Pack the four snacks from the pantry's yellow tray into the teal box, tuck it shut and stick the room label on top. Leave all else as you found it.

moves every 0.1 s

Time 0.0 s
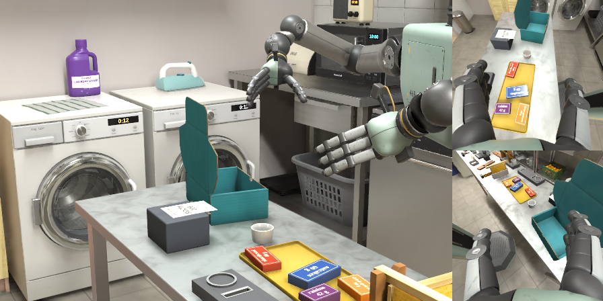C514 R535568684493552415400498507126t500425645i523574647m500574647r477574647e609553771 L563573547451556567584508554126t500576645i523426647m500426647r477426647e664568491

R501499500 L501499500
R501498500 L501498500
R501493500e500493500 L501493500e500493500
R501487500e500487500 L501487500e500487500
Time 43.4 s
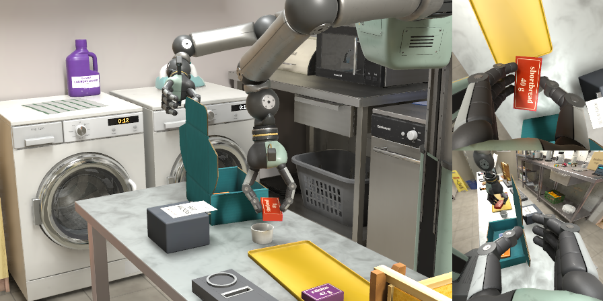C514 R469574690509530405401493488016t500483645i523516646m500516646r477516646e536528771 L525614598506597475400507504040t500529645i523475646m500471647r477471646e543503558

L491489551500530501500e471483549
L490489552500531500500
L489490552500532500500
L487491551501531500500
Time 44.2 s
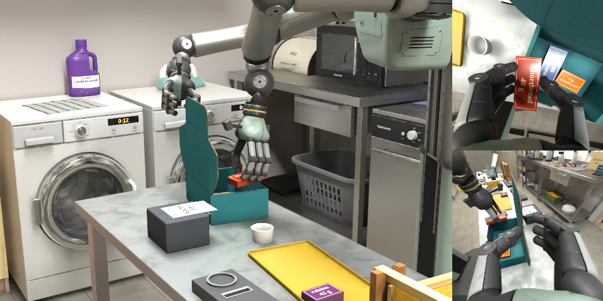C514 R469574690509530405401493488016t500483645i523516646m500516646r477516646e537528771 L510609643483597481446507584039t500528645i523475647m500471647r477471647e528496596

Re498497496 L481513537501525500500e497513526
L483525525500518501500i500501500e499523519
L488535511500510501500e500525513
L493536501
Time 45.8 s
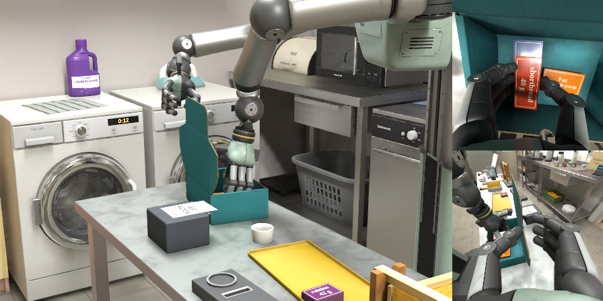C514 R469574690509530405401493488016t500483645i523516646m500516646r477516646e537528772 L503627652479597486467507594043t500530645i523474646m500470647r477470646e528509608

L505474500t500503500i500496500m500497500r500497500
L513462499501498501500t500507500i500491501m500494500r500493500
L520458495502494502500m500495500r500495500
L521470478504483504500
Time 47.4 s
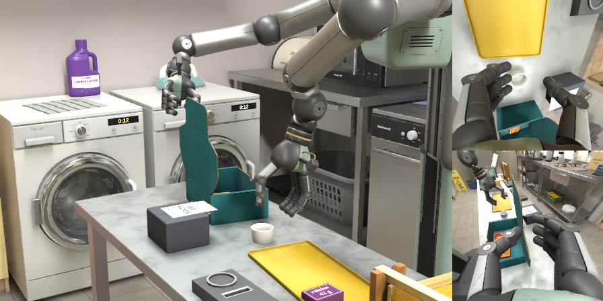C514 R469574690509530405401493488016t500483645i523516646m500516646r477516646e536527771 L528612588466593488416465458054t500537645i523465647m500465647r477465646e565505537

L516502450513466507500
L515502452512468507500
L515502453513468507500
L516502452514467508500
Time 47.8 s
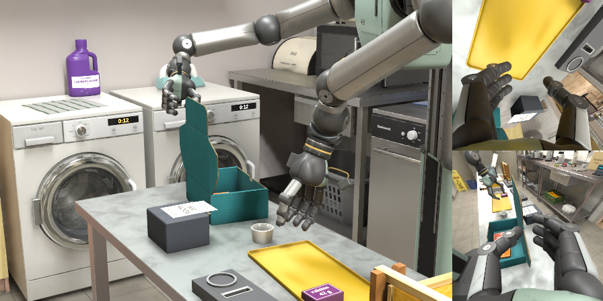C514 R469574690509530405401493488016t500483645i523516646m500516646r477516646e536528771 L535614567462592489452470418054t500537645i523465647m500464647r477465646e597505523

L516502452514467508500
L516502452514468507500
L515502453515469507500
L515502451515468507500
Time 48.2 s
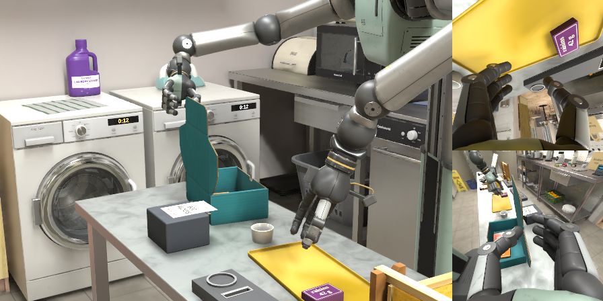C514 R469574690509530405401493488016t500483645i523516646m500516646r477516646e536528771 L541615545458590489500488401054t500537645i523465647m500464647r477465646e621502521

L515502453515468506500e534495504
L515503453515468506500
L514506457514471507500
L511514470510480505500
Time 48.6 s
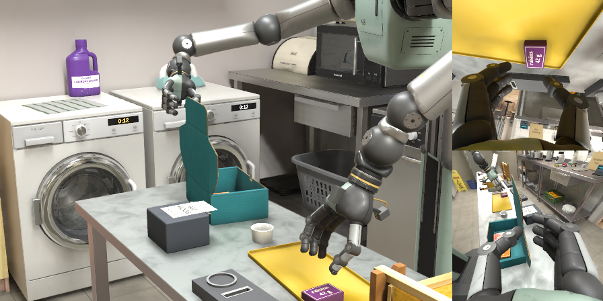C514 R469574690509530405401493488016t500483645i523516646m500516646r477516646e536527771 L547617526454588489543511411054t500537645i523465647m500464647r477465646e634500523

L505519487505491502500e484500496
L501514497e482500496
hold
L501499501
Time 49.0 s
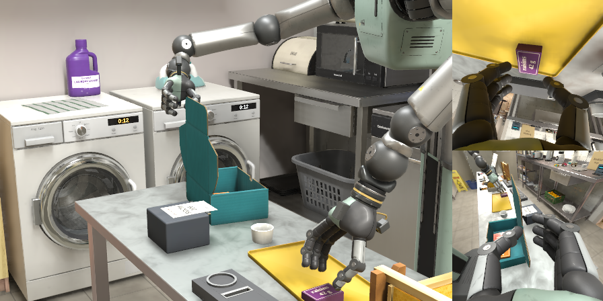C514 R469574689509530405401493488016t500483645i523516646m500516646r477516646e536528771 L547622524454588490547514413054t500537645i523465647m500464647r477465646e629500522

hold
hold
hold
L500499502
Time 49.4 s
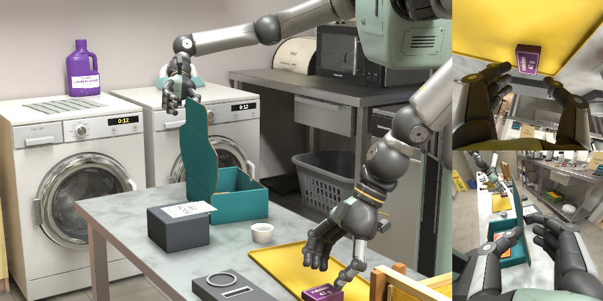C514 R469574690509530405401493488016t500483645i523516646m500516646r477516646e536528771 L548622524454588489547514413054t500537645i523465647m500464647r477465646e630500522

L499499502
hold
hold
hold
L499508502500496500500
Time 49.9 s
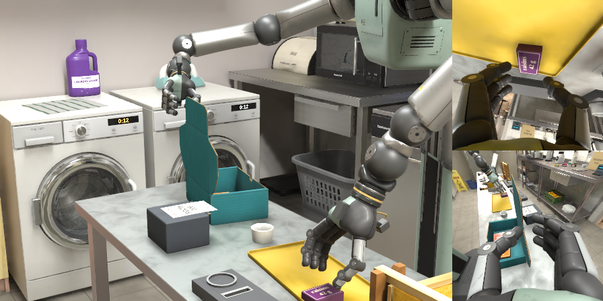C514 R469574690509530405401493488016t500483645i523516646m500516646r477516646e536528771 L547622524454588489547514413054t500537645i523465647m500464647r477465646e629500522

L497518503500493500500
L496519502
L497515500
L498513500
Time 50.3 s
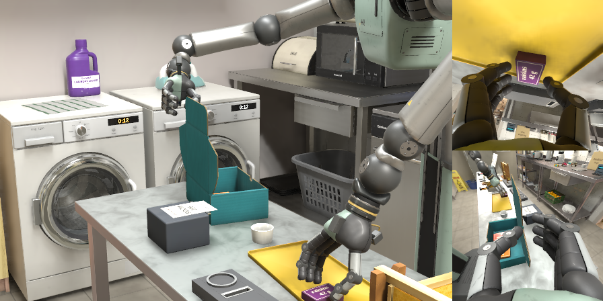C514 R469574690509530405401493488016t500483645i523516646m500516646r477516646e536528771 L545630524455588487552514416054t500537645i523465647m500464647r477465646e621503521

L499511500
L499506500
hold
L501502501t500501500
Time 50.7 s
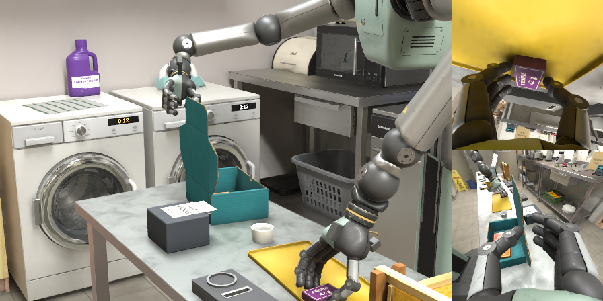C514 R470574690509530405401493488016t500483645i523516646m500516646r477516646e536528771 L545633524455588486552514416054t500537645i523465646m500464647r477465646e618505521

hold
Lt500498500i500501500m500502499r500502500
L501501501t500495500i500505500m500506499r500505500
L501500501t500491500i500508500m500509499r500508500
Lt500488500i500512500m500511500r500511500
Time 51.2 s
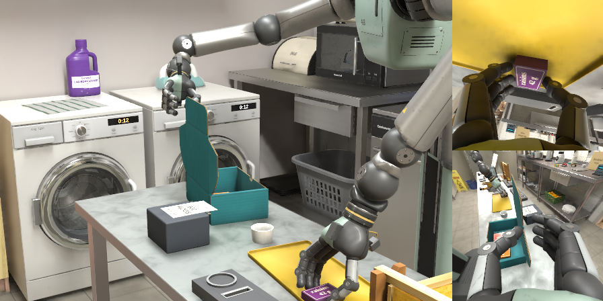C514 R469574690509530405401493488016t500483645i523516646m500516646r477516646e536528771 L544633524455588487552514416044t500532645i523468646m500470646r477470646e618505521

L502500500500499500500t500497500i500502500m500501500r500501500
Lt500496499i500503500m500502500r500501500
L502500499t500493497i500502499m500505498r500500499
L502498500t500493498
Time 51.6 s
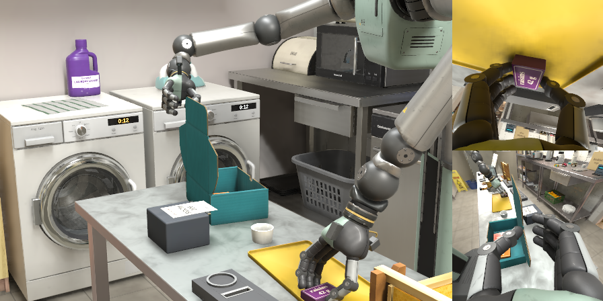C514 R469574690509530405401493488016t500483645i523516646m500516646r477516646e536528771 L545632524455588487553514416041t500529644i523470646m500470647r477473646e618505521

L502495500t500492498i500505499m500509498r500504499
L501487501t500493499
L501479501i500504500
L500471500e518489500
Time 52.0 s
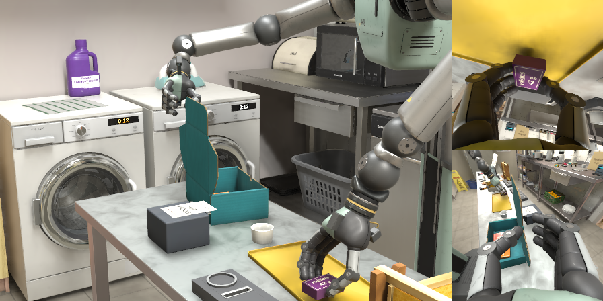C514 R469574689509530405401493488016t500483645i523516646m500516646r477516646e536528771 L545626524455588486553514416041t500529645i523471646m500471646r477475646e622503521

L501468500r500501500e519488501
L501479501
hold
hold
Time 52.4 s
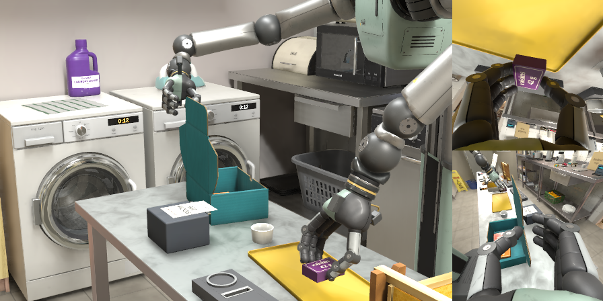C514 R469574690509530405401493488016t500483645i523516646m500516646r477516646e536528771 L545619524455588486553514416041t500529645i523472646m500471646r477475646e628499522

hold
L497498514500501501500
L492495529
L487494541499502500500
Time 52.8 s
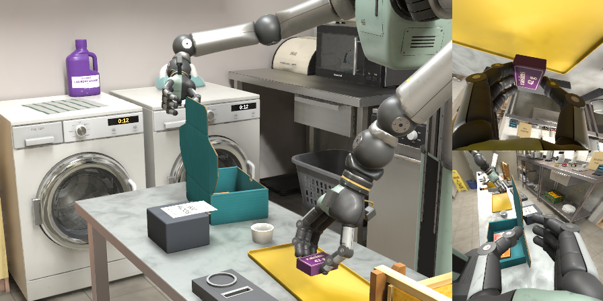C514 R469574689509530405401493488016t500483645i523516646m500516646r477516646e536527771 L542618532454588487552514416041t500529645i523472646m500471646r477475646e627500522

L485494547499502500500
L484493551500503500500
L484493551
L484493551500502500500
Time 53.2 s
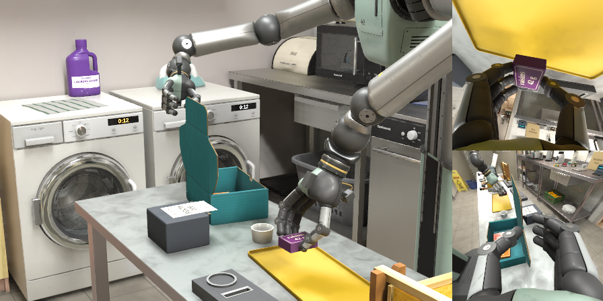C514 R469574690509530405401493488016t500483645i523516646m500516646r477516646e536527771 L535616553454588488549514414041t500529645i523472646m500471646r477475646e616504521

L484493551500502500500
L484493550500503500500e455512506
L484493549500503500500
L483493551500502500500
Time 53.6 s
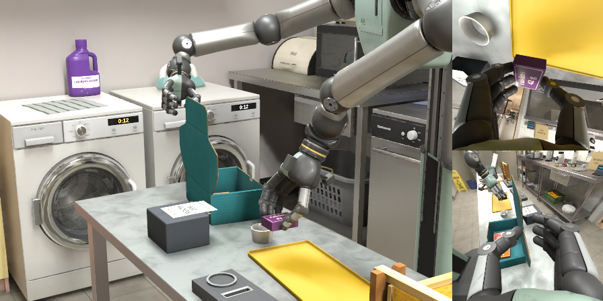C514 R469574690509530405401493488016t500483645i523516646m500516646r477516646e536527771 L527613576454588490545514412041t500529645i523472646m500471646r477475646e598509523

L484494551500502500500
L484493549500502500500
L484493550500502500500e439513531
L485494550500502500500e439510537
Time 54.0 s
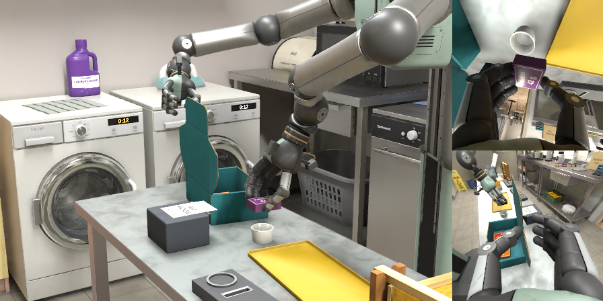C514 R469574690509530405401493488016t500483645i523516646m500516646r477516646e536527771 L520611597453588492542514411041t500529645i523472646m500471646r477475646e574515533

L485494550500502500500
L484494551500502500500
L484495551500502500500
L486496551500502500500e455500553
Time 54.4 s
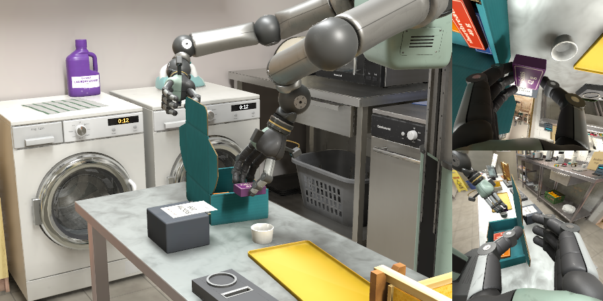C514 R469574690509530405401493488016t500483645i523516646m500516646r477516646e536528771 L513609617453588493540514409041t500529645i523472646m500471646r477475646e552520552

L487497552500502500500e454486558
L486497551500502500500e461481560
L486498551500502500500e468481558
L487499550500502500500e477489554
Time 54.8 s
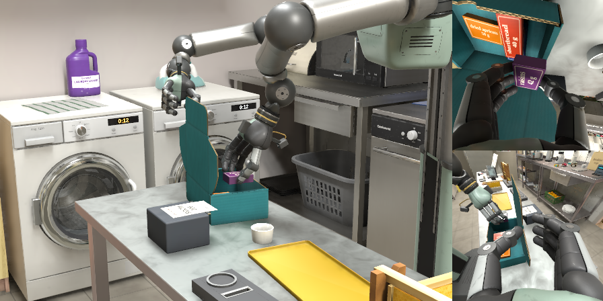C514 R469574690509530405401493488016t500483645i523516646m500516646r477516646e536528771 L506608642453588494537514408041t500529645i523472646m500471646r477475646e534513577

L487499550500503500500e485498549
L487499550
L488502548500502500500
L490514540501502500500
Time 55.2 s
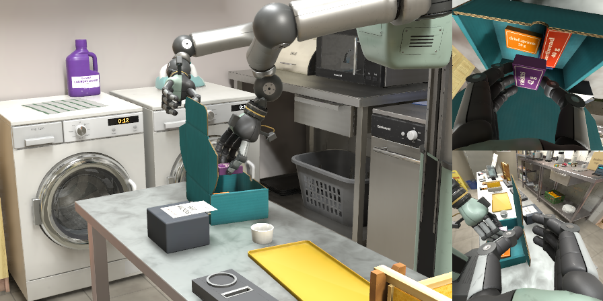C514 R469574690509530405401493488016t500483645i523516646m500516646r477516646e536528771 L500610664453588496534513407041t500529645i523472646m500471646r477475646e530514599

L494527527501502500500
L497535512
L500536503
L502529499
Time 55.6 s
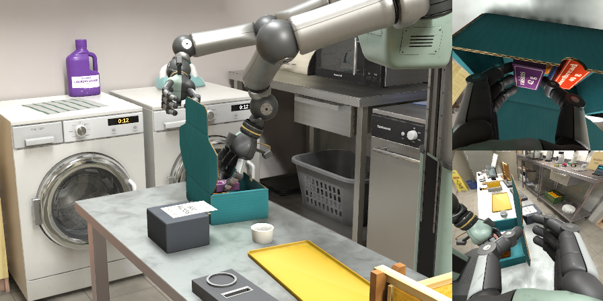C514 R469574690509530405401493488016t500483645i523516646m500516646r477516646e536528771 L498625669453588496533513407041t500529645i523472646m500471646r477475646e531523606

L502519498
L502510498
L501502499
hold
hold
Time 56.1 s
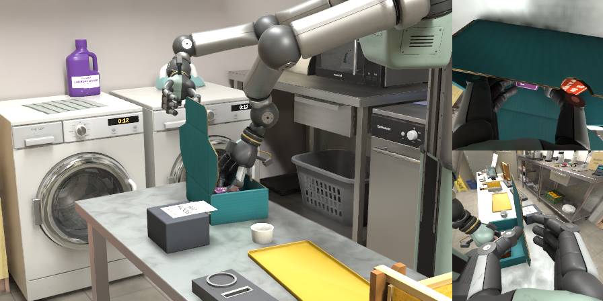C514 R469574690509530405401493488016t500483645i523516646m500516646r477516646e536528771 L498628669453588497533514407041t500529645i523472646m500471646r477475646e532526607

hold
hold
R507500484501500498500 Lt500496499i500501500m500504499
R511500470501500497500 L501498499t500501500i500501500m500501500r500501500
R513500468501500498500 Li500499500m500499500r500499500
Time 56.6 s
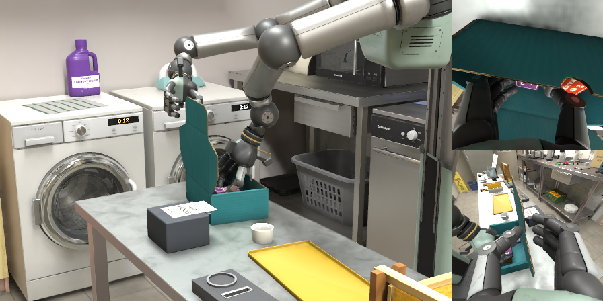C514 R472574682510530405401496488016t500483645i523516646m500516646r477516646e537530770 L498628669453588497533514407042t500531645i523472646m500470646r477476646e532526606

R511499474500500501500 L501496499i500499500
R508498481499498509500 L502487499500502501500t500501500i500498500m500499500r500498500
R506496487498495518500 L504477499500506502500i500498500m500498500r500497500
R504495494497492527500 L507474499499514504500t500504500i500496500m500496500r500496500
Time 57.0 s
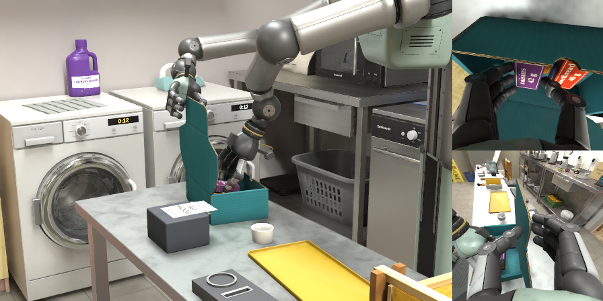C514 R474574675510530405404477483016t500483645i523516646m500516646r477516646e539533770 L499622669451587500526515405045t500532645i523470646m500469646r477473646e531523604

R505496499495490532500 L511478498499520505500i500497500r500496500
R510498502493490535500 L515488499500517504500m500498500r500495500
R516501504492491535500 L516498502500510502500r500496501
R518503505491491535500 L511501503500505501500r500497501
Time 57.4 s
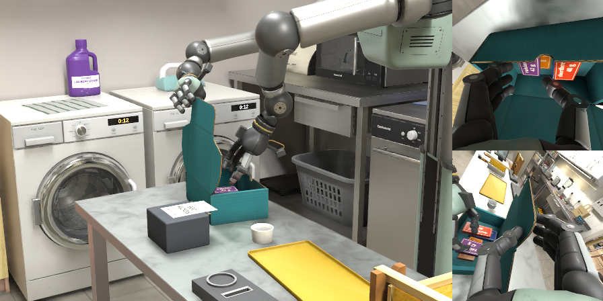C514 R479573676509525404432431476017t500482645i523518647m500516646r477516646e542533775 L505618670448585510504514401051t500535645i523467646m500466646r477468646e531518598

R517505506492491535500e510499512
R516507504494492535500i500498500e508497512 Lr500499500
R515509503495493537500t500504499i500495499m500499500r500499500e507499510 L501500498i500499500
R513511502495494537500t500507497i500490497m500497499r500497499e508500508
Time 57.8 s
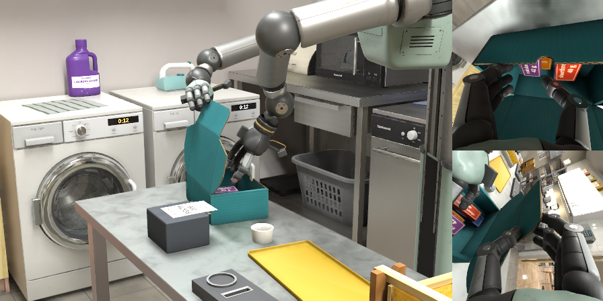C514 R485576679509520402481404479017t500482645i523524648m500516646r477516646e547533781 L505618670448585511504515401051t500535645i523467646m500466646r477467647e531518597

R512512501495495537500t500508497i500487496 Li500498500
R510514501496497537500t500506498i500488497
R508515501496498537500t500504499i500488497
R505514501494499536500i500488497
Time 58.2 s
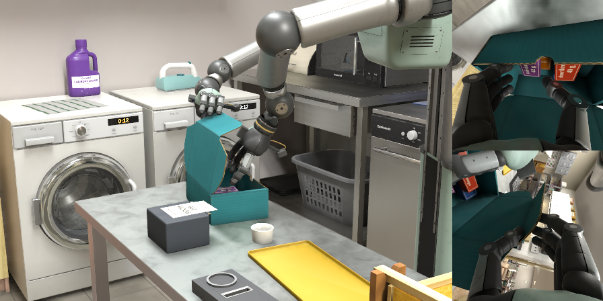C514 R489581680504516401536407487010t500486644i523523647m500514645r477514645e551533785 L505618670448585511504515401051t500535645i523467646m500466646r477467647e531518597

R503513499491500533500t500501500i500491498 Li500499501
R501514499490501532500
R500514499490501529500t500500501i500493498m500501500r500501500
R499507499496501512500t500501500i500494499
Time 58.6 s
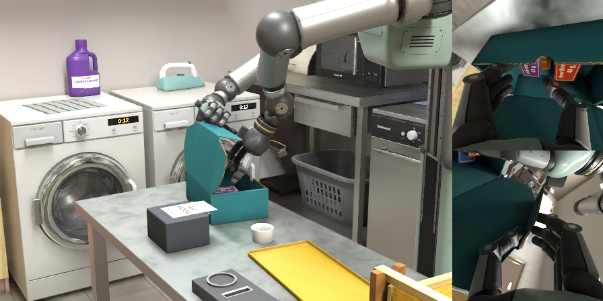C514 R489586680499502400571429498010t500486644i523521647m500514645r477514645e554539783 L505618670448585511504515401051t500535645i523466647m500466646r477467647e531518597

R498499498502501492500t500496501i500495499m500502501r500502501
R498493499506501478500i500494499
R498490499509501470500i500494499 L502497499
R498489498510500468500i500493499 L504486498500499501500i500500499e498492501
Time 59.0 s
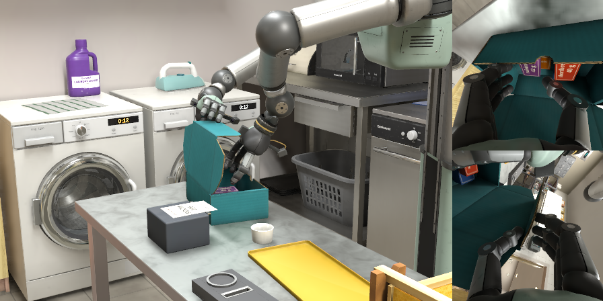C514 R488584679500512401542410489015t500483645i523519647m500515646r477515646e553537784 L505617670448585511504515401051t500535645i523466647m500466646r477467647e531518597

R498489498509500467500 L506474493502496501500e498488494
R496491498507502466500i500494498 L511474479508488501500e502492476
R495492498505503464500i500495498 L517481463513480502500
R495493496504504462500 L520486453516475503500
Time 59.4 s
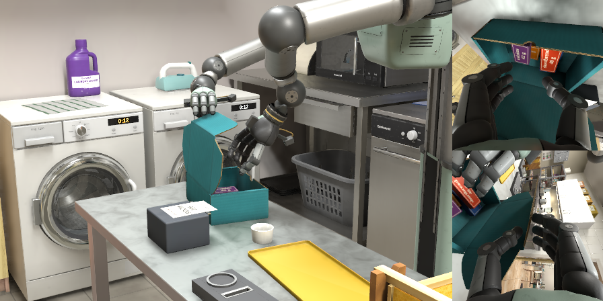C514 R486581679505519402497402481015t500483645i523515647m500515646r477515646e550535782 L509608661444583510520525405051t500535645i523466646m500466646r477467647e532516588

R495494497504504464500 L520490452516475503500e517509453
R494494503504504469500 L519492453516475503500e520508455
R492493510503503474500 L518491453517474503500e525507454
R491494522501502485500i500502500e491489498 L516487454518473504500e528506452
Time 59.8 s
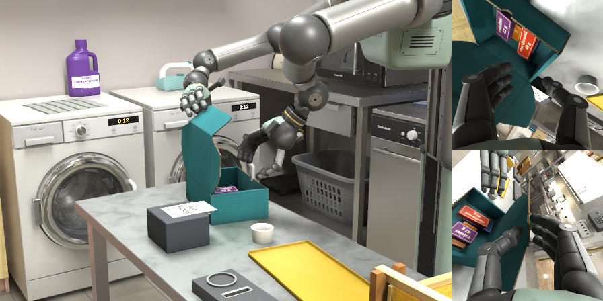C514 R482578682510521403449417477015t500482645i523513646m500515646r477515646e546535779 L518603638436577508554551433051t500535645i523466646m500466646r477467647e541519567

R490493528i500503501 L510483456518473505500
R494496520500500500500 L503478462519475506500
R499498506 L495473467519476507500
R501499500 L486469470519476508500e517461473
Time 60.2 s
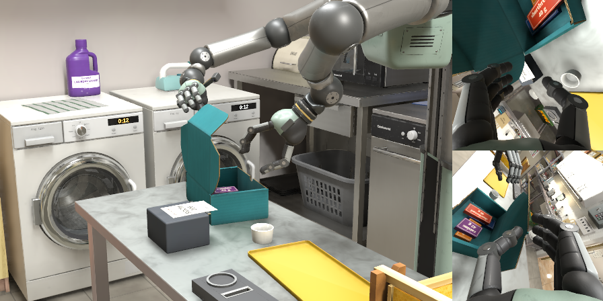C514 R480577689510520403447418478015t500482645i523515647m500515646r477515646e545531780 L517593622428569502566570474051t500535645i523466646m500466646r477467647e553513548

L480469473518478508500e510458482
L474474475516481508500e505452492
L470482475514483507500e508463493
L465489474512485506500e515484489
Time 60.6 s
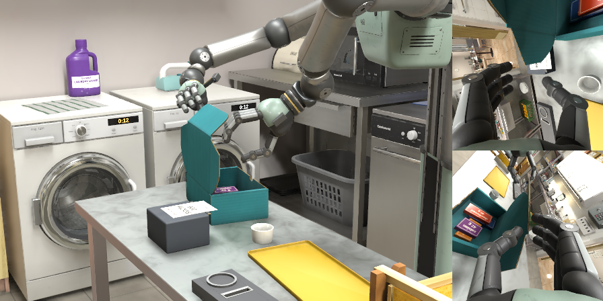C514 R480577689510520403447418478015t500482645i523515647m500515646r477515646e545531780 L505583610421561496560579510051t500535645i523466646m500466646r477467647e557495542

L463497474511488505500e518504483
L467501478508492504500e517513486
L475501484505495503500e513515491
L485500492503497502500e505509496
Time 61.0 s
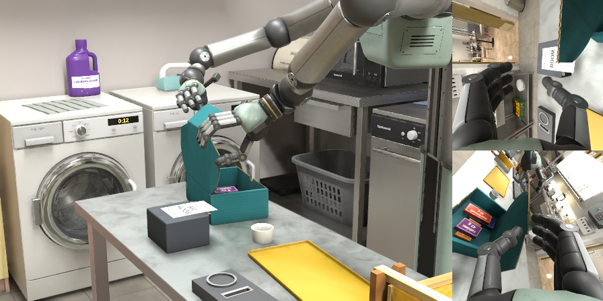C514 R480577688510520403447418477015t500482645i523515647m500515646r477515646e545530780 L492583601418557493554580526051t500535645i523466646m500466646r477467647e565499536

L495500498e502506499
Le499501500
hold
hold
